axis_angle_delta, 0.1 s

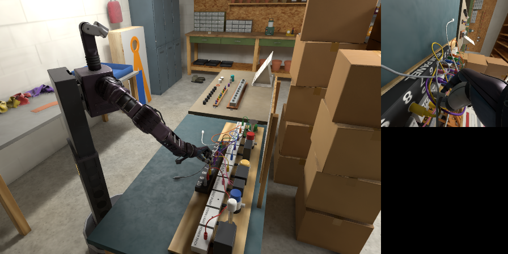R 400 -498 91, 45 -64 -62, 82 58 -1, 2, tips 13 29 105, 13 51 106, 6 38 53, -8 35 48, -18 35 44. Base. Camera -213 -1215 838, 49 72 -50, 82 -57 -2

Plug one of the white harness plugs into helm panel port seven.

position: 0.1 0.1 -0.7; rotation: 0.80 0.59 0.00 2.5; gripper: 0.0; thumb: 0.2 0.9 -0.2; index: 0.1 -0.8 -0.2; middle: 0.0 0.0 0.0; little: 0.1 -0.1 0.0
base: 0.0 0.0 0.0
